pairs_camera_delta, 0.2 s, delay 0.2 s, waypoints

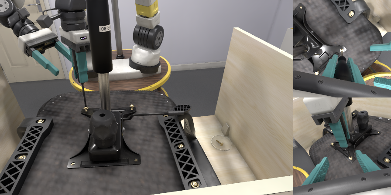R -270 -106 660, 74 67 0, -46 51 -73, 74. L -205 -67 621, -4 86 51, -64 -41 65, 27. Camera 645, -2 -83 -56

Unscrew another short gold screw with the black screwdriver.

R: position x=+0 y=+0 z=+0 | L: position x=+1 y=+2 z=+1 rotation rx=+0.6 ry=-23.1 rz=-14.0 grip=-27
